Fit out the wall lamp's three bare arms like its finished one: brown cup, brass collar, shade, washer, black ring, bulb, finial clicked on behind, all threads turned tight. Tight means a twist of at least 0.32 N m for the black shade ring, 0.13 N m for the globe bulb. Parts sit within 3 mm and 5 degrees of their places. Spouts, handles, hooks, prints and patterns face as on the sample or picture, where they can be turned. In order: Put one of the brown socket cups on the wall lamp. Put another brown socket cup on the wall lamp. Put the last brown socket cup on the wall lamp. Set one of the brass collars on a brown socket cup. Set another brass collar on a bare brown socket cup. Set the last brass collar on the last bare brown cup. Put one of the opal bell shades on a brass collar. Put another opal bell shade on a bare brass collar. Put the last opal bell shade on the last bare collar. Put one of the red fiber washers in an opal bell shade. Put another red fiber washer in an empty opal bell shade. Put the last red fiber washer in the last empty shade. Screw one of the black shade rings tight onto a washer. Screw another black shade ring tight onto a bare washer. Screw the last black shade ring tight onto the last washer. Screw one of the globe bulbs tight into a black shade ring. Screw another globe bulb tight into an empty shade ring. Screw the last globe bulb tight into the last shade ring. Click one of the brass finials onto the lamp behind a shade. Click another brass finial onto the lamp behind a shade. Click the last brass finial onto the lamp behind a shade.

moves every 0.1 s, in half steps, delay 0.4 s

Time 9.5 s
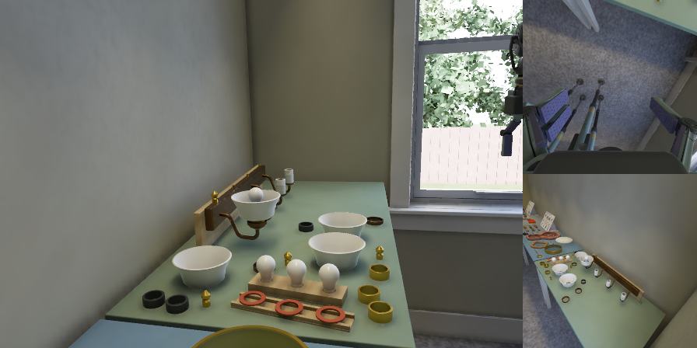C512 R634544455500600500497500600120e612526379

hold
R500496500
R500484500e500484500
R500466500e500466500
R500452500e502452500
R500446500e503450503
R500450500e502454502
R500452500e500454502
R500456500e498456500
R500458500e500456500
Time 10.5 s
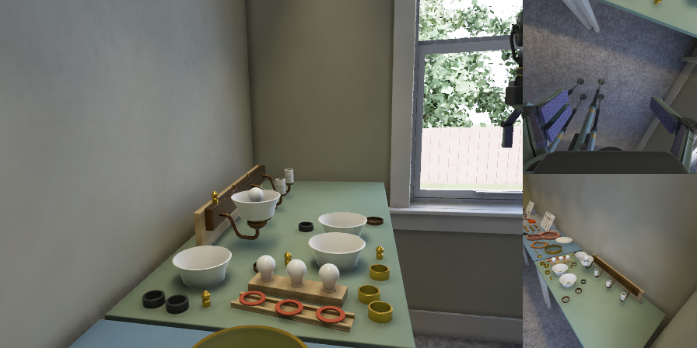C512 R634537455500600500497500600120e613520379

R500458500e500456500
R500462500e498458498
R500474500e497468497
hold
hold
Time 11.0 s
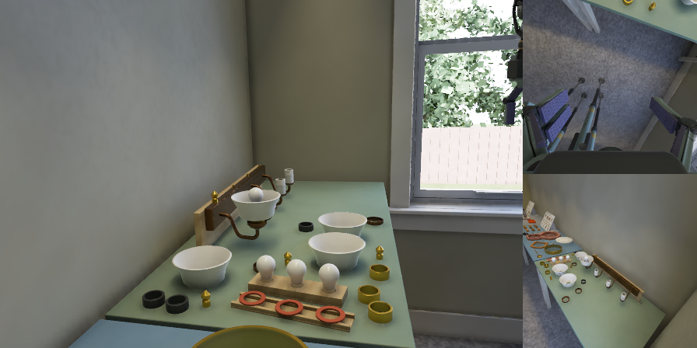C512 R634525455500600500497500600120e613509379

hold
hold
hold
hold
B501497501
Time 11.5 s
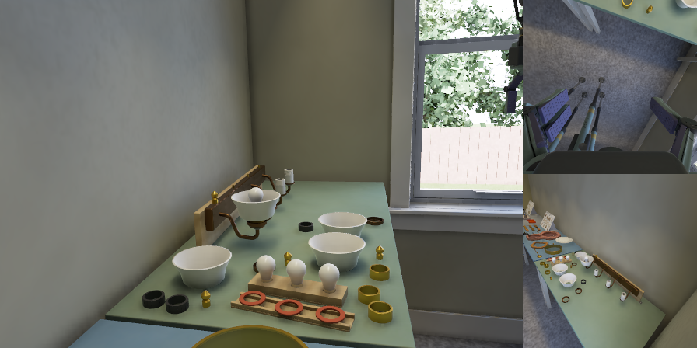C512 R634520455500600500497500600120e612502379

B501494501
B502490502
B503488503
B504484504
B504481504
B505478505
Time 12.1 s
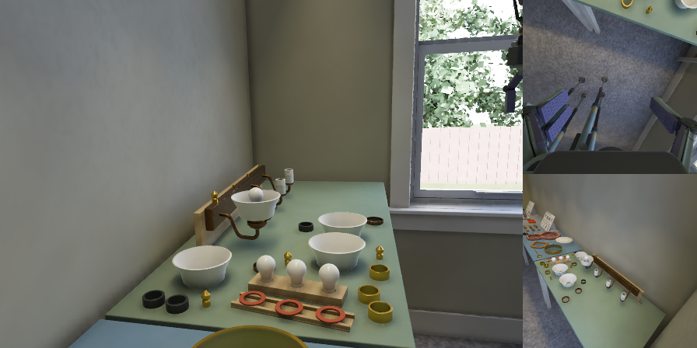C512 R634520455500600500497500600120e612502379

B506475506
B507472506
B507469507
B507466507
B508464508
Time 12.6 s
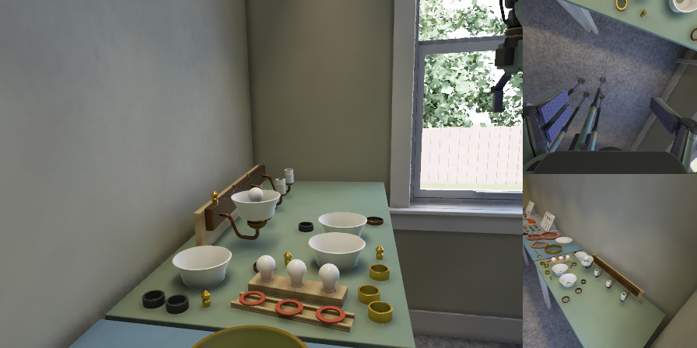C512 R631520462500600500496500600120e610502386

B509462508
B510461509
B510459510
B510457510
B510456510
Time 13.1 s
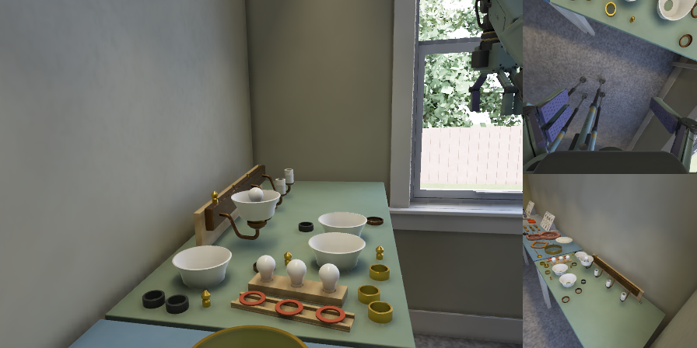C512 R625520476500600500493500600120e606502399

B511453510
B511453510
B511452511
B511452511
B511452511
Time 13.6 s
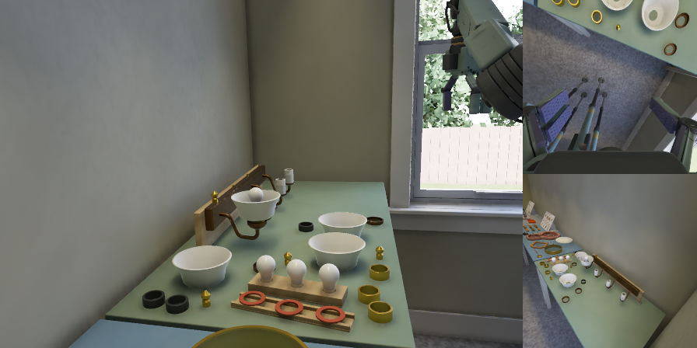C512 R616520492500600500490500599120e600502415

B511451511
B511452511
B511453511
B511454510
B511455510
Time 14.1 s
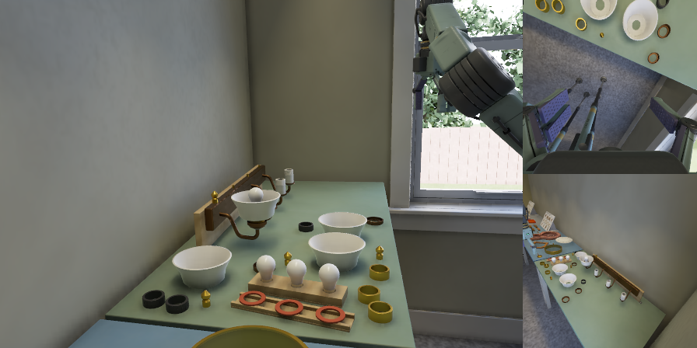C512 R606520512500600500486500599120e592502434

B511456510
B510457510
B509459509
B509461509
B509463508
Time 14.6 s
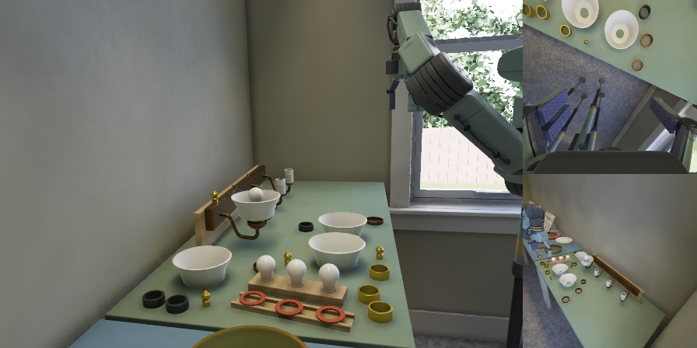C512 R595520531500600500482500598120e584502452

B508465508
B507467507
B507470507
B507473506
B506476506
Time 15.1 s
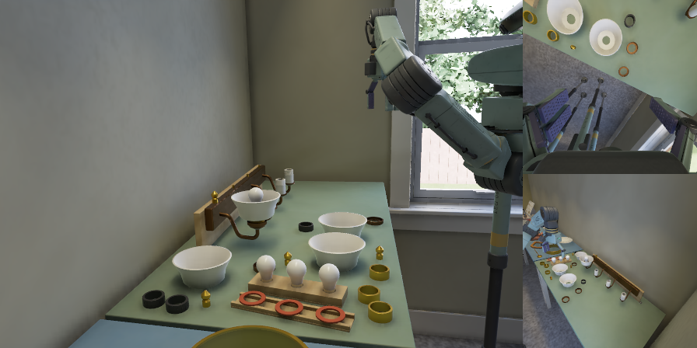C512 R585520546500600500479500598120e577502468

B505478505
B504481504
B503484503
B502488503
B502491502
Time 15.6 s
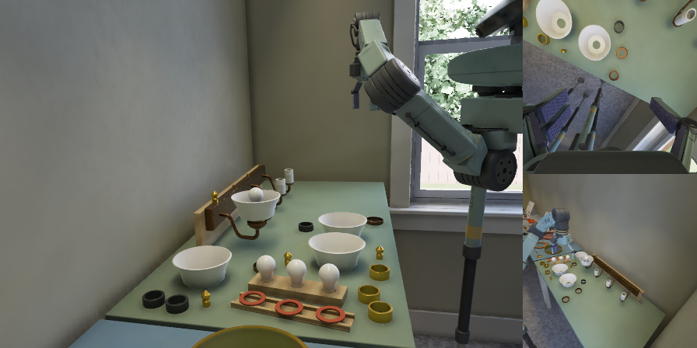C512 R577520558500600500477500597120e571502479

hold
hold
hold
hold
hold
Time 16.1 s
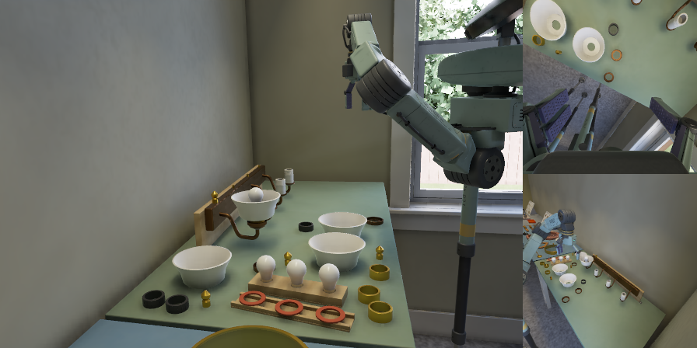C512 R573520563500600500476500597120e568502484

R500502500
R502512500
R506526501
R510554502
R514578503500498500500
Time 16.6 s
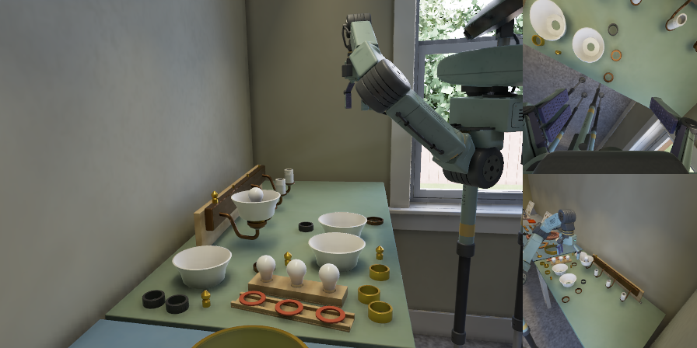C512 R573520563500600500476500597120e568502485

R516596503
R518602504
R520606504500498500500
R521606505500498498460
R521606505500498498460e488530489
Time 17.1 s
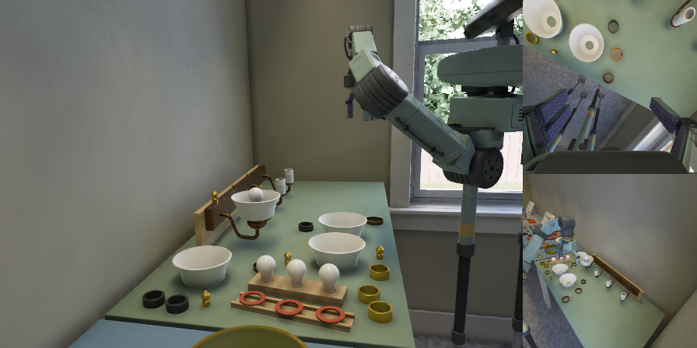C512 R575530564500600500475500597120e566506482

R520606504500498500460
R520608504500498500460
R520606504502498500464e465564509
R518604504e462574512
R518604504
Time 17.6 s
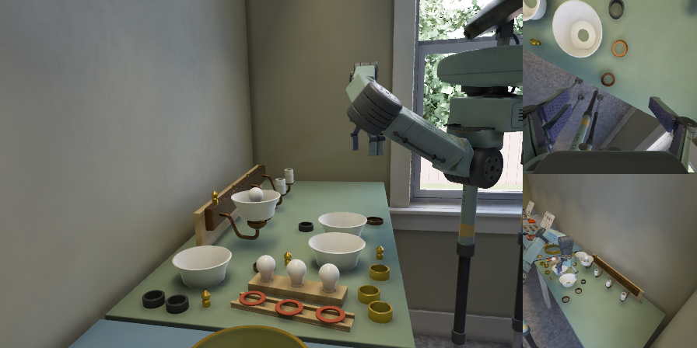C512 R580557565500600500474500596114e561515479

R518598504500498500500
R516588501
R510564502
R506538501
R502516500
